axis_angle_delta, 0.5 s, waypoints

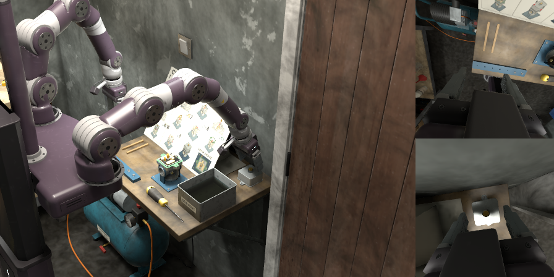R 653 -180 82, 35 0 -94, 2 -100 0, 79. L 378 268 179, 1 0 -100, 0 -100 0, 78. Base. Camera -500 -1341 1255, 53 64 -55, 77 -63 0

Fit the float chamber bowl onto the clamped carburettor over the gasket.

right position: -0.3 -0.1 -3.4
left position: 0.0 0.0 0.0; rotation: 0.10 0.51 -0.85 0.6
base: 0.0 0.0 0.0
